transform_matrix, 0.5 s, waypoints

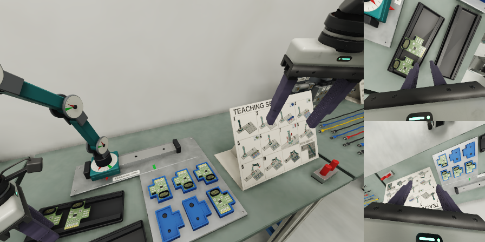R 382 -342 330, 19 -8 -98, 40 92 0, 78. L 419 268 56, -1 -16 -99, -81 -58 10, 36. Base. Head -15 34. Camera 156 -22 526, 81 -21 -55, -26 -97 0
right matrix: -0.898 0.398 0.186 0.382 0.389 0.918 -0.081 -0.342 -0.203 0.000 -0.979 0.330; gripper: 0.078
left matrix: 0.592 -0.806 -0.007 0.419 -0.797 -0.584 -0.157 0.268 0.122 0.098 -0.988 0.056; gripper: 0.036
base: 0.000 0.000 0.000
head: -0.259 0.586

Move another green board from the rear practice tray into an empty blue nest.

right matrix: -0.899 0.398 0.185 0.382 0.390 0.917 -0.081 -0.343 -0.202 0.000 -0.979 0.330
left matrix: 0.042 -0.999 -0.007 0.498 -0.979 -0.040 -0.198 0.235 0.198 0.015 -0.980 0.058
